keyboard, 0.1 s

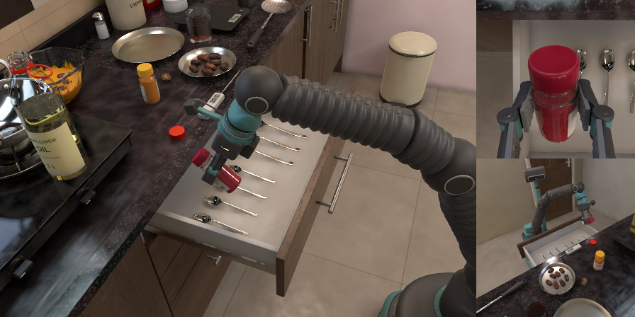R -91 596 609, -41 90 16, 37 0 93, 41. Camera 778, -5 68 73, 100 7 0

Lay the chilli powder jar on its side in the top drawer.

> d11 f10 s2 k2 e1 l4 x10
